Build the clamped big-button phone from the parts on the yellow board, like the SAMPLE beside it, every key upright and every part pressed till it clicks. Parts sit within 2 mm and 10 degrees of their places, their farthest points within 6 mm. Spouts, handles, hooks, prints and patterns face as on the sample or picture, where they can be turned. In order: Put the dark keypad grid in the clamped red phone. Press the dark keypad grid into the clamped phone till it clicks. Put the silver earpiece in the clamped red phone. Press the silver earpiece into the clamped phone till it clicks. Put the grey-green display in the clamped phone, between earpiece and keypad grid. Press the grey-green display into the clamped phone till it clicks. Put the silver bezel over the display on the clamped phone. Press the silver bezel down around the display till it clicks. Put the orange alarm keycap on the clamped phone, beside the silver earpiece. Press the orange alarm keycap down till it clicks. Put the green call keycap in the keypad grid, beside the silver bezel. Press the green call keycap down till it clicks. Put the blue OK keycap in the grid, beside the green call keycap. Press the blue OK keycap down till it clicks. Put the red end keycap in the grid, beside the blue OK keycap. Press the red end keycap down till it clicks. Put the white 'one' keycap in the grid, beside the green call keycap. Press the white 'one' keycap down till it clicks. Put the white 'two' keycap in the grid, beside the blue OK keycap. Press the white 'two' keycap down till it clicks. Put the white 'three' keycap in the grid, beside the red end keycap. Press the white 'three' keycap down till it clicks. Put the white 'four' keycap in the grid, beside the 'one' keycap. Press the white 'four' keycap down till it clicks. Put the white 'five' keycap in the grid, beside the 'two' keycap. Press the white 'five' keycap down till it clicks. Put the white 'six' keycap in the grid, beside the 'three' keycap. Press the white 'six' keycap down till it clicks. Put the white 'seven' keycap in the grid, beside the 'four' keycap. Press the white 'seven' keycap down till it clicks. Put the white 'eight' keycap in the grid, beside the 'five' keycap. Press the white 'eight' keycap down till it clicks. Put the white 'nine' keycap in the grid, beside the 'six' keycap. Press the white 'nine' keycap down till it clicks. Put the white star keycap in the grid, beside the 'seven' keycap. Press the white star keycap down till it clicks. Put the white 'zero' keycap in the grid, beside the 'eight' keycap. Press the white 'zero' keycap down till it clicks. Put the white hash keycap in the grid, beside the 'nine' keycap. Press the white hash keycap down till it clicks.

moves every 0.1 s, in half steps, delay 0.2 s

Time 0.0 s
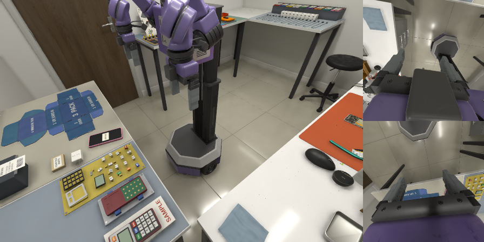C542 R437582453500600500554500416094e419498530 L499578361500600500446500584094e493491438

hold
B501500502
B504500509
B507500519
B511500529
L501502497 B515501538
R501500497 B519501546
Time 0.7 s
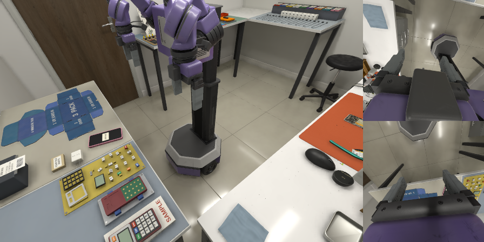C542 R437582449500600500558500418094e416498525 L503578359500600500442500582094e494491436

B522501554
R501500497 L502500499 B525501560
L502500499 B528502568
B530502574
B532502578
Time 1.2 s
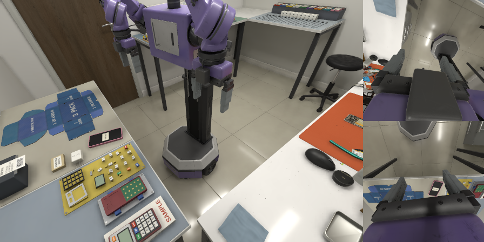C542 R441582429500600500573500431094e405498499 L524578354500600500427500569094e500491427

B533502581
R502500500 L502500500 B535503585
B535503587
B535503586
B535503585
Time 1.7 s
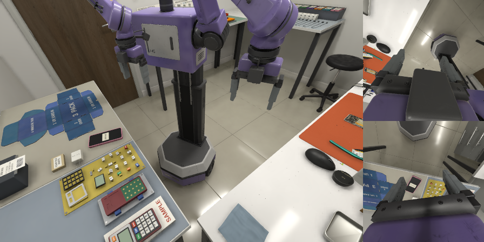C542 R454582401500600500590500456094e399498458 L555578354500600500410500544094e511490417

B535503584
B534503581
B532503577
B530502572
B527502566
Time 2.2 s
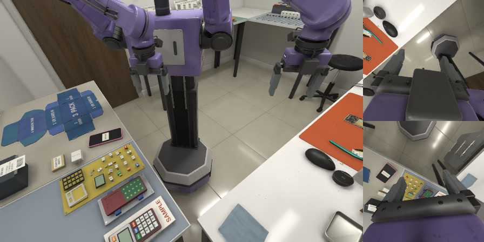C542 R475582378500600500599500484094e406498416 L585578363500600500401500516094e524490410

B525502561
B522502555
L497500501 B519502545
R497500501 L498500499 B515501536
B511501528
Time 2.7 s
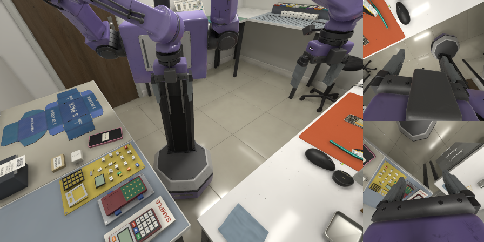C542 R493582366500600500600500505094e418498389 L604578374500600500400500495094e534490408

L497498501 B507501519
B504501511
L497498501
hold
hold
